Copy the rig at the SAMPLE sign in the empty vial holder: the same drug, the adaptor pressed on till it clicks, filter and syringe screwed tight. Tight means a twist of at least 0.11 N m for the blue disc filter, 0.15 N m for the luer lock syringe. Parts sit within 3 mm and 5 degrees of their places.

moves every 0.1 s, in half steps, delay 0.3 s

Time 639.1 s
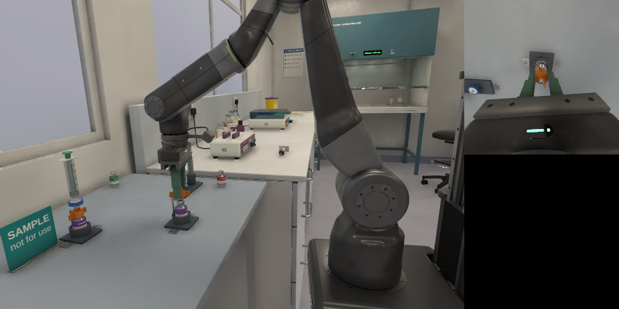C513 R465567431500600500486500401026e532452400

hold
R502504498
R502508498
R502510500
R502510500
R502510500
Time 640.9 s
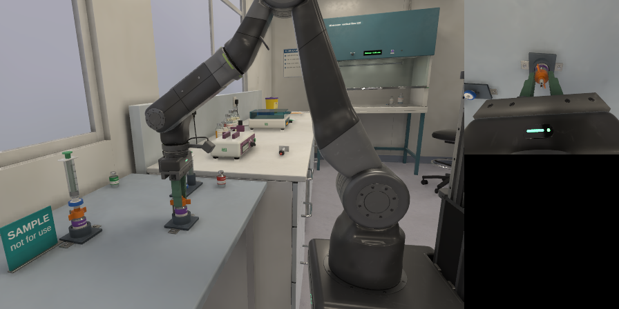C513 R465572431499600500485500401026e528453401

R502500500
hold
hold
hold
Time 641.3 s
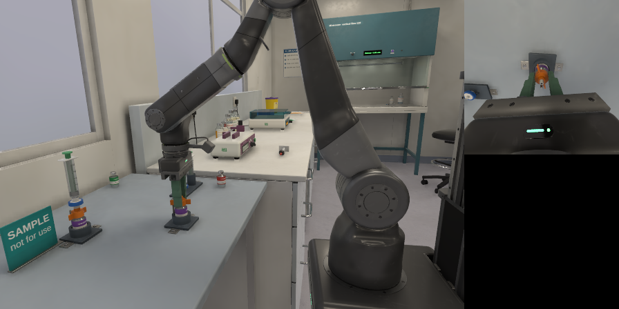C513 R465573431500600500485500401026e528453401

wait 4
R502500498
hold
hold
hold
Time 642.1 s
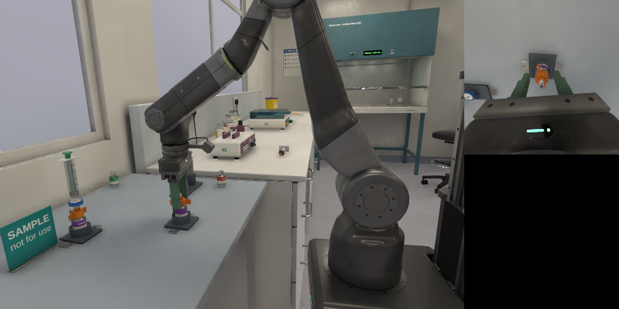C513 R465573431500600500485500401050e528453401

R502482500500498500506
R503464504500496500500
R500444520500486500500
R494432544500474500500
R489448581500460500500
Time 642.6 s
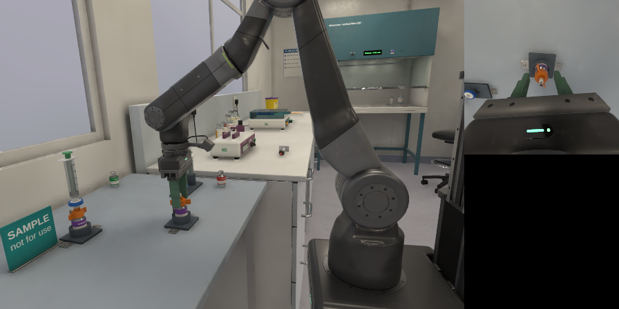C513 R465570431500600500486500401050e529453401

R485474613500448500500
R480500628500442500500
R480518630500438500500
R481534628500436500500
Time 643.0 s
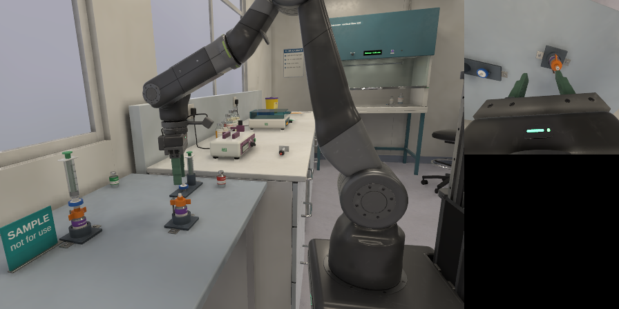C513 R463559444500600500509500400056e532452403

R483542623502440500500
R484550611502448502500
R487552592502458502500
R491546561502472502500
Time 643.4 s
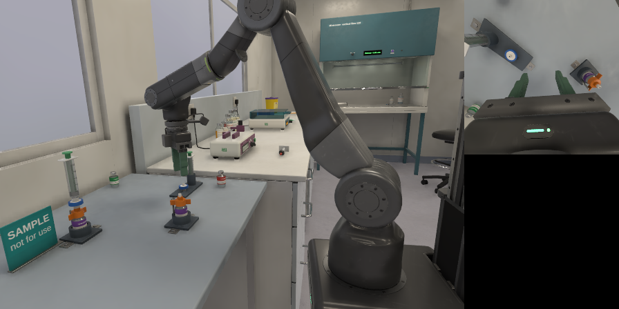C513 R459564472500600499553499415056e522459417

R495534529502484502500
R500516508
hold
R502500498500500500500
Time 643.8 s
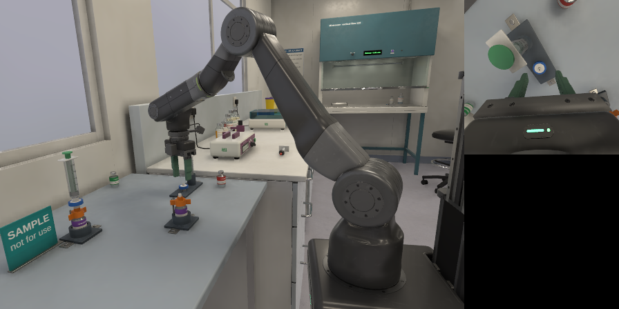C513 R456574489500600500574500433056e513469431

hold
hold
hold
hold
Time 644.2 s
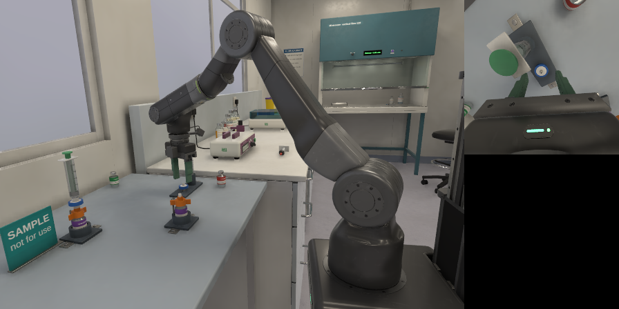C513 R456576490500600500575500434056e512470432

R502496498
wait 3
R502512498
R502524498
R502532498500498500500
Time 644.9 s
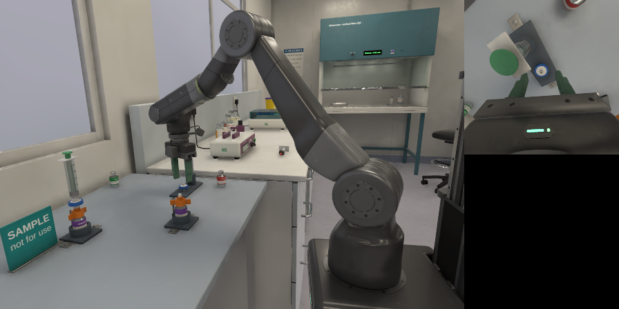C513 R456575490500600500575500434056e512470432

R502530498500498500460
R502522498500500500460
R502512498500500500460
hold
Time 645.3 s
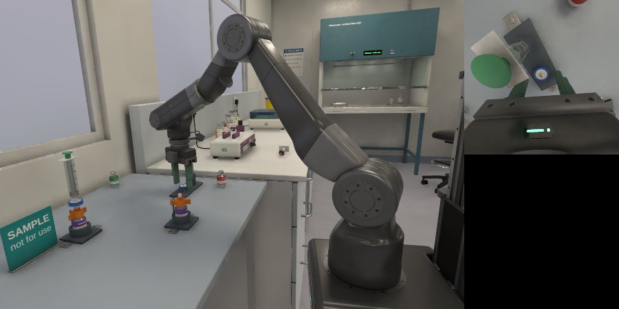C513 R456581490500600500575500434056e510472433

R502500498502500500460
R502498498502500500468
hold
hold
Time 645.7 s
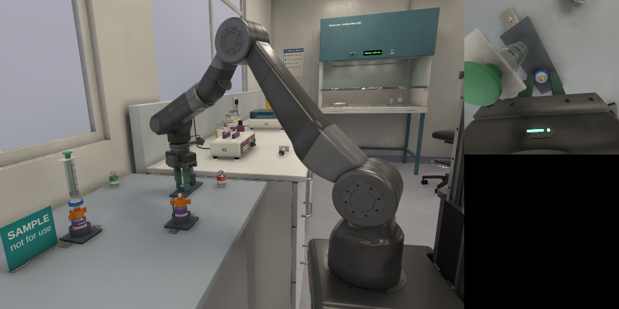C513 R456584490500600500575500434032e509473434

hold
R502484498
R501468496500498500500
R505452475500484500500
R509444449500464500500
R515442418500440500500
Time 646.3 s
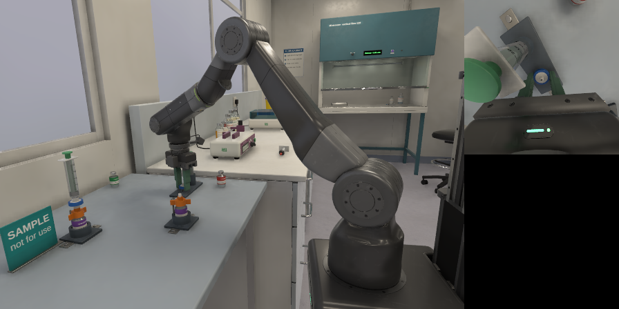C513 R456583490500600500575500434031e509473433

R518446393498420500500
R520450380498406500500
R521456376500400500500
R521464374500400500500
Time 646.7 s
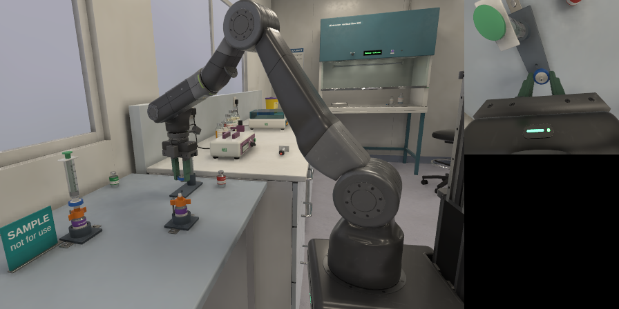C513 R458572480500600501590500456031e516465425

R521470376498404500500
R519480384498416498500
R517490397500432498500
R513504428500456500500
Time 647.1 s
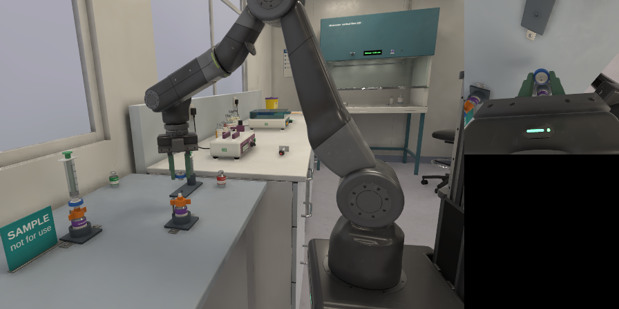C513 R462562454500600501596500527031e527455409

R509512460498476500500
R503512485
hold
R502500500500500500500
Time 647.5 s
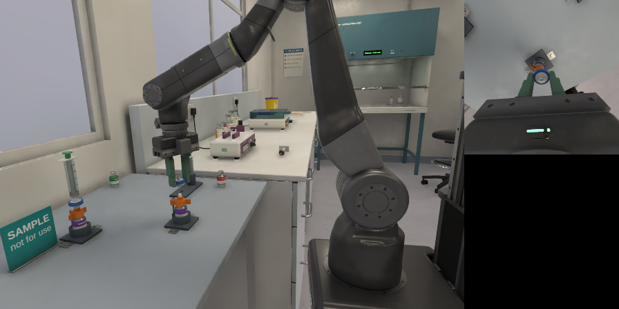C513 R465560432500600501571499571031e535451400

hold
hold
hold
hold
R500500500
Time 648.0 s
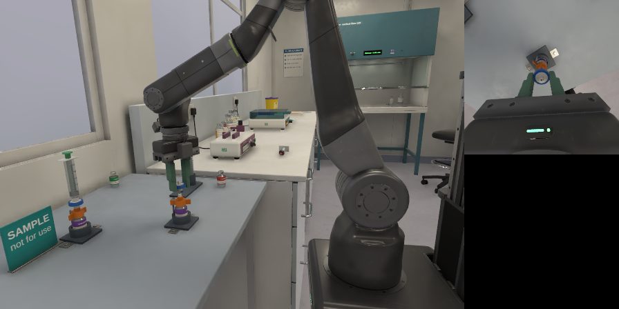C513 R465562431500600500568500573031e535451399

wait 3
R502500502
R502504502
R502508500
R502510498
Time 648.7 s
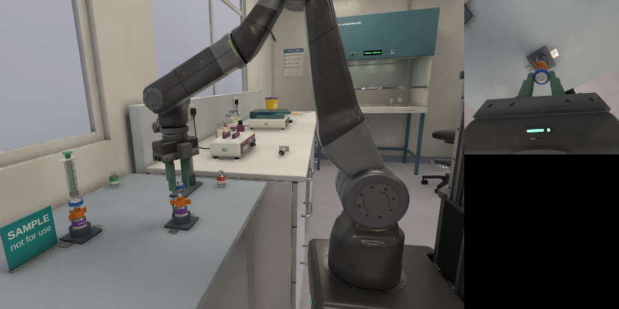C513 R465562431500600500568500573031e535451400

R502510500
R502510500
R502510500
R502508500
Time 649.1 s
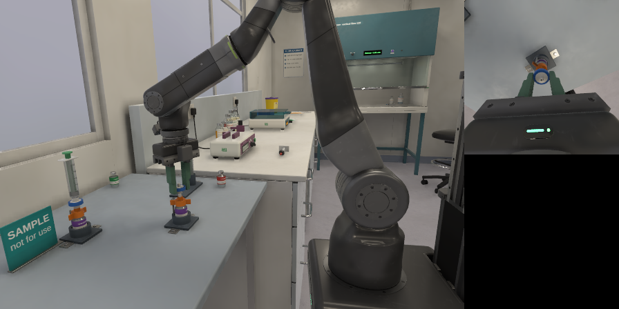C513 R465564431500600500568500573031e534451400

hold
hold
R502504500500528500500
R500504498500560500500
R500504498500586500500
